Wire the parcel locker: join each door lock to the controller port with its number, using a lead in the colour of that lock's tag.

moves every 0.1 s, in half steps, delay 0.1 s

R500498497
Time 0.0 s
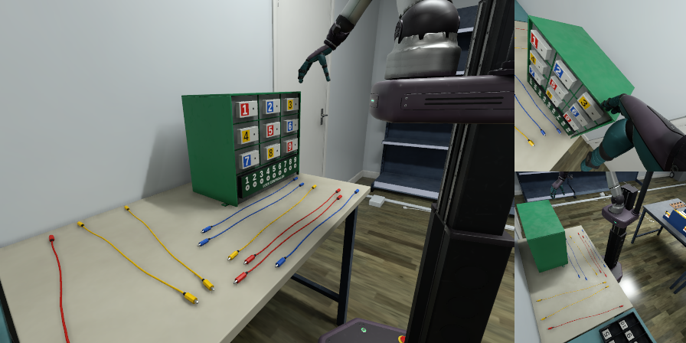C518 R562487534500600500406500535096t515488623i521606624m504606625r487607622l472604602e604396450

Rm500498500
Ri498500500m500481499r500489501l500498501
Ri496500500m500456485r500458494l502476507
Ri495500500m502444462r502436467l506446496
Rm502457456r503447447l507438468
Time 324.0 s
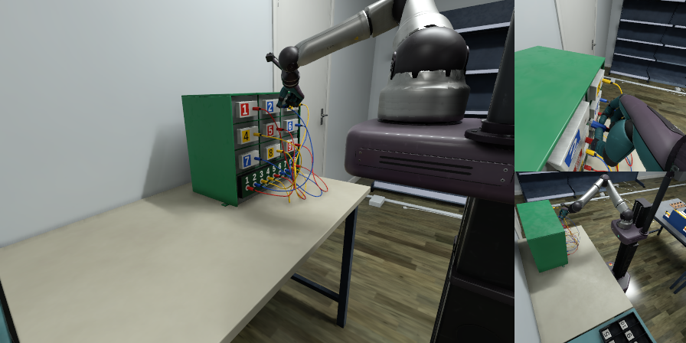C518 R525516509464586537567496574002t519534606i518556608m507545562r490543556l478542551e606445443

R493498503
R496498502
Rt501508497i502491495
Rt501510496i502490494
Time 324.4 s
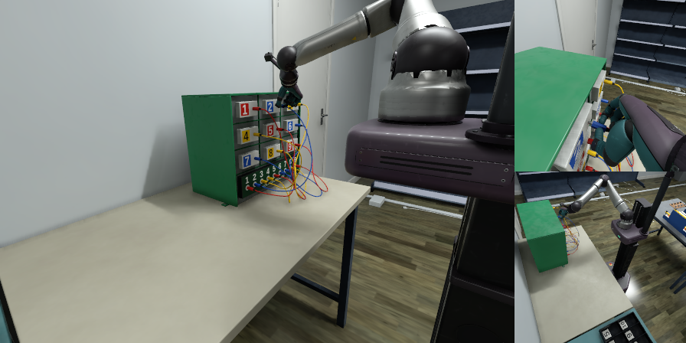C518 R524515510464586537568496574001t518534606i518556608m507545562r490543556l478542551e605445444

Rt502511495i503488493
R496498499t502513494i503487492
Rt502514493i503486491
Rt502515492i503485490
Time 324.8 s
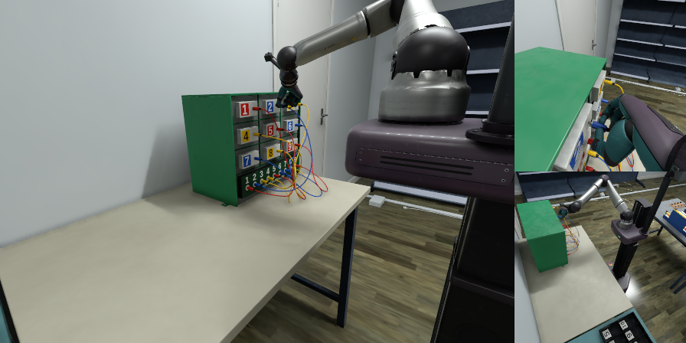C518 R524515510464586537568496574001t518535606i518556608m507545562r490543556l478542551e605445444

R493498503
Rt503515492
R492498501
hold
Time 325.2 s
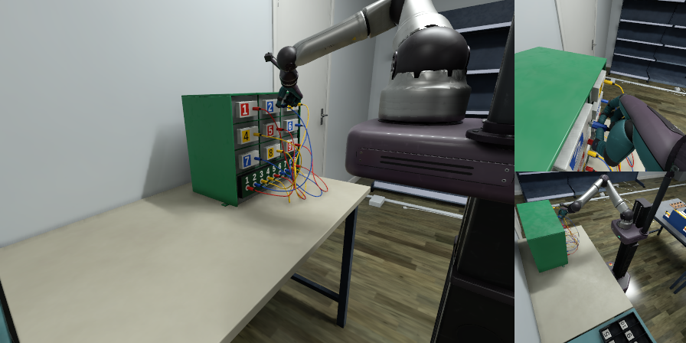C518 R524515511464586537568496573001t517535606i519556608m507545562r490543556l478542551e605445444

hold
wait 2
R497498498
R503498492
R508498489
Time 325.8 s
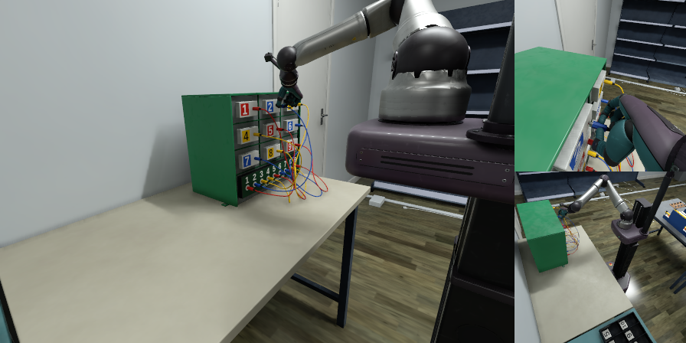C518 R524515511464586537568496574001t517535606i519556608m507545562r490543556l478542551e605445444

R515498486
R519498484t503513493i502487492e519498491
R521498485t502509496i501491495e520500492
R515498489t502507497i501493496
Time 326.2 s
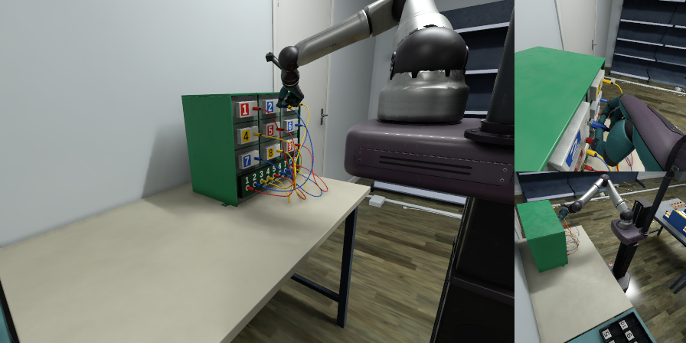C518 R526515509464586537567496574001t518535606i519556608m507545562r490543556l478542551e607444442

Rt501507497
hold
R501498496
hold
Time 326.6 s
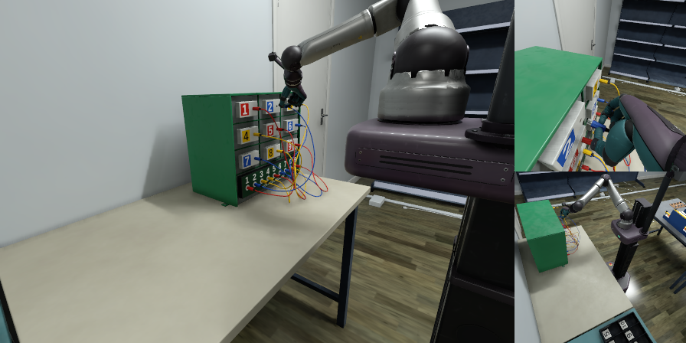C518 R528515508464586537567496574001t519534606i519556608m507545562r490543556l478542551e608444442

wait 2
R496502502
R493508507
R487510511
R487510511
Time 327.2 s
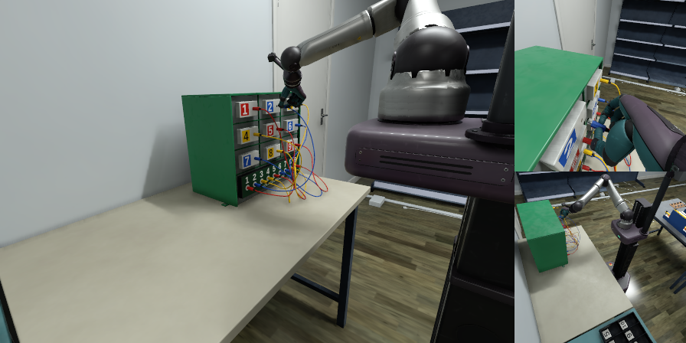C518 R527516509464586537567496574002t519534606i519556608m507545562r490543556l478542551e608445442

R490506507
R493502507
R492498504
R493498503
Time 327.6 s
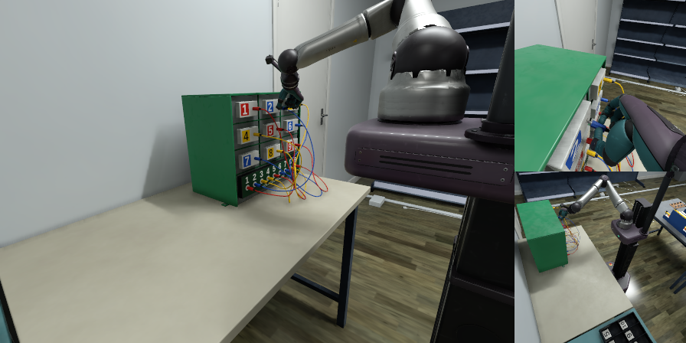C518 R525517511464586537567496574002t519534606i519556608m507545562r490543556l478542551e606446444

R494498501
Rt501509496i501491495
Rt502510495i502490494
Rt502512494i502489493
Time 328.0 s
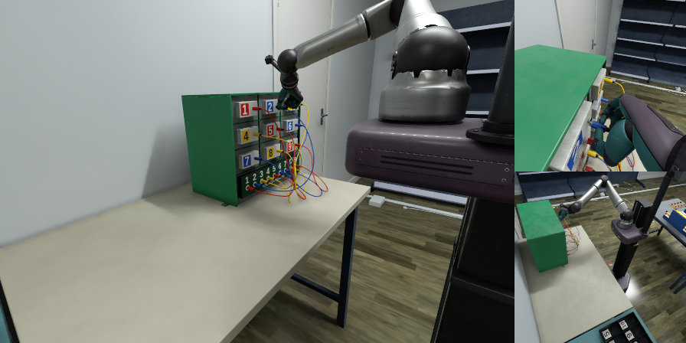C518 R525517511464586537568496574001t518534606i519556608m507545562r490543556l478542551e605446444

Rt502513493i502487492
Rt502514493i501485491
Rt502515492i501485490
hold
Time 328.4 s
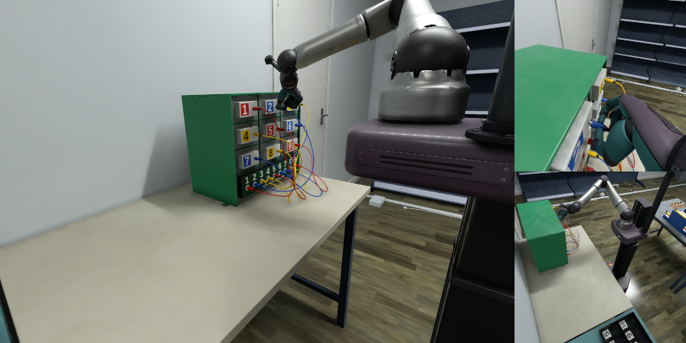C518 R525518511464586537567496574001t518535606i520556608m507545562r490543556l478542551e605447444

Ri503486491
Rt503518490i504483489
Rt503521487i504481486
Rt504522487i505480486
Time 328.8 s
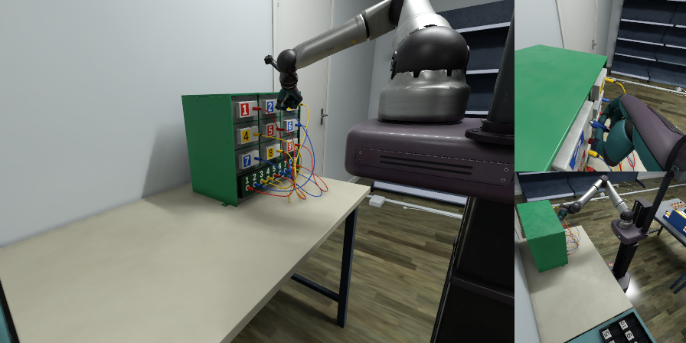C518 R524517511464586537567496574001t518535606i519556608m507545562r490543556l478542551e605447444

R500494500t504523486
R498492499i505479485
R497488500
R496486502
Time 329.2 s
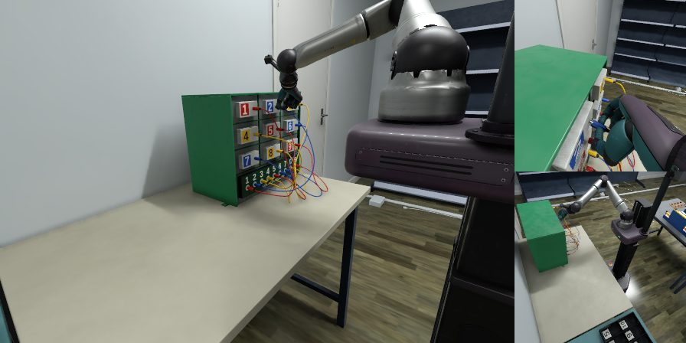C518 R524517511464586537567496574000t518535606i519556608m507545562r490543556l478542551e605446444

R493486503
R492486504
R489488505
R485490507
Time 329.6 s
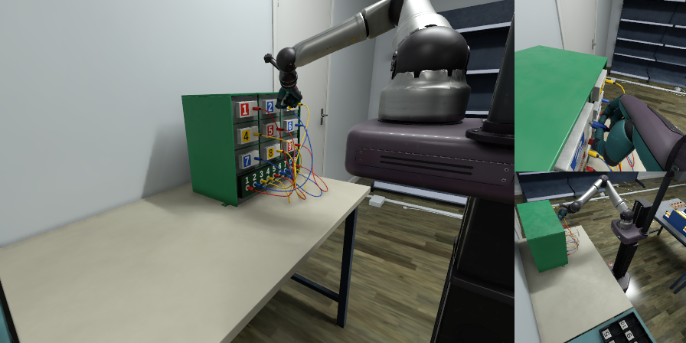C518 R524516511465586537568497574000t517535606i518556608m507545562r490543556l478542551e605446444

R481492509
R479492509
R476494510
R475494511
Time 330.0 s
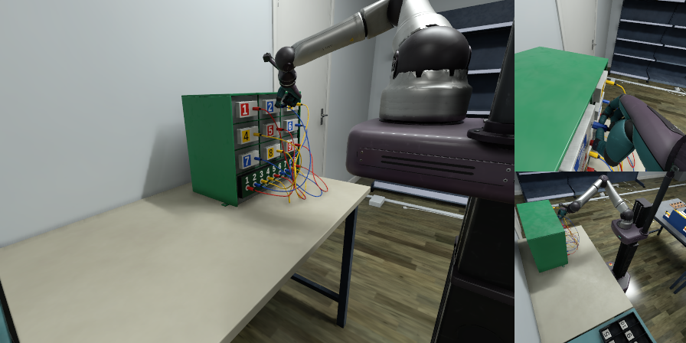C518 R523515512465586537568496573001t517535606i518556609m507545562r490543556l478542551e603446445

hold
R480496508t504522485i505478483
hold
hold
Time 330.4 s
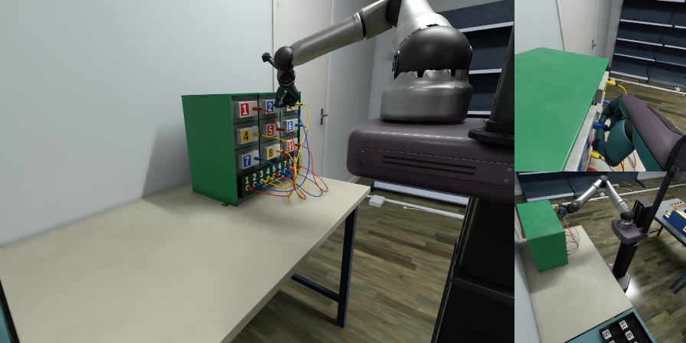C518 R522515513465586537568496573000t516535606i518557609m507545562r490543556l478542551e602446445

hold
R484496506
R489498502
R494498498
R501498496
R505498494
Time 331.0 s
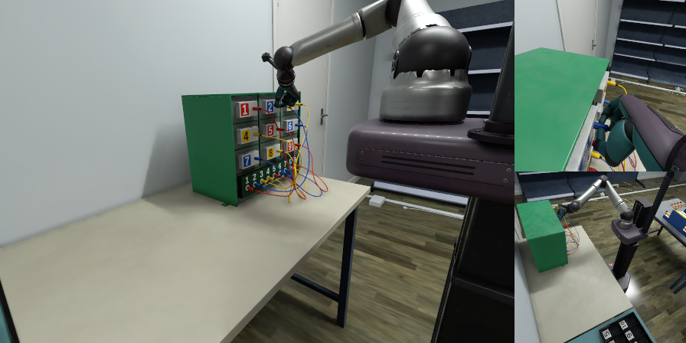C518 R522515513464586537568496573000t515536606i518557609m507545562r490543556l478542551e602446445

hold
hold
Rt504520487i505479484
Rt503516490i504483488r500501499l500500499
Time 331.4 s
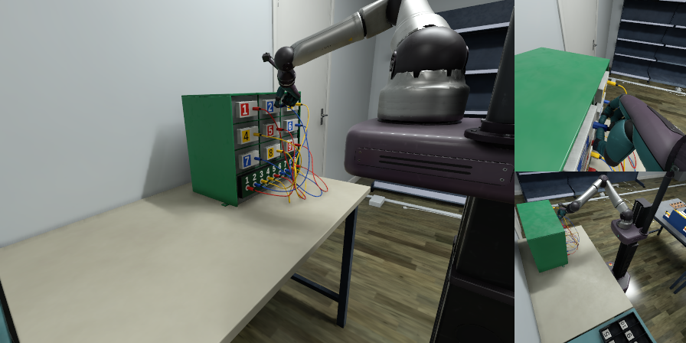C518 R523515512464586537567496574000t516535606i518557609m507545562r490543556l478542551e603445445

Rt502512494i502487492m500501499
Rt502510495i502488493m500500499
Rt501505497i501494496
Rt499500500i495499499m500499501r500499501l500500501
Rt499499499i492502499
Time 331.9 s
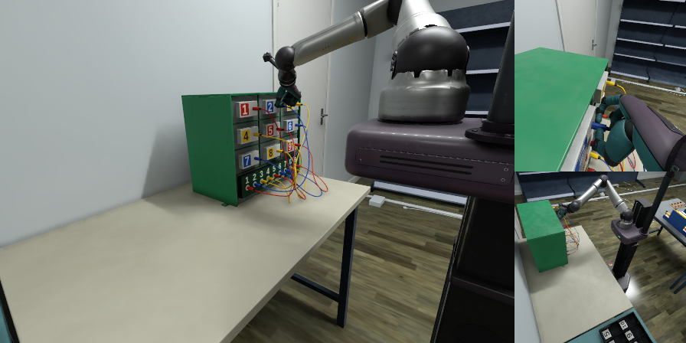C518 R523515512464586537568496574001t516535606i524557610m507545561r490543555l478542550e604445444

Rt500496500i497504499m500500501
Rt500491500i498510499m500500503r500499502l501499502
Rt501493501i499509498m500499506r500497503l500499503
Rt501497500i499505499m500500507r500498506l501498505
